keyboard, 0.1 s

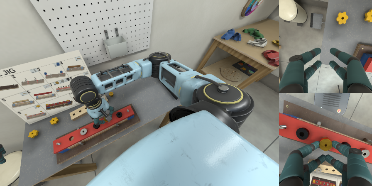R -173 471 186, 0 100 0, -67 0 -75, 23, tips 18 -19 130, 19 21 132, -19 6 126, -19 -6 126. L -548 455 3, 0 100 0, 80 0 61, 20, tips 19 18 131, 19 -18 131, -19 -18 131, -19 18 131. Base. Camera 576, 0 82 57, 100 0 0

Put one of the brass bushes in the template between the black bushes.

R> d1 f1 w1 x15 index 0 -1 -2
